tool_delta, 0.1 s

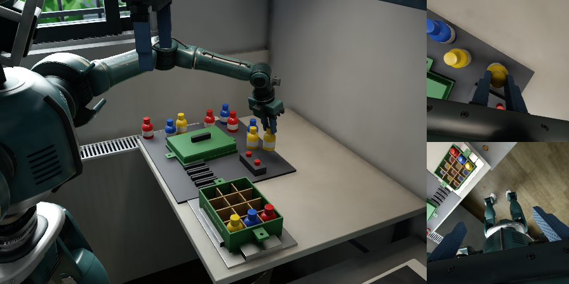R -94 187 630, 0 100 0, -13 0 -99, 110. L 184 611 1165, 21 96 18, 66 0 -75, 23. Base. Camera 1597, 0 49 87, 100 1 0

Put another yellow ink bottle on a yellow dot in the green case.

R500500500 L476519465500500500495 B500500500
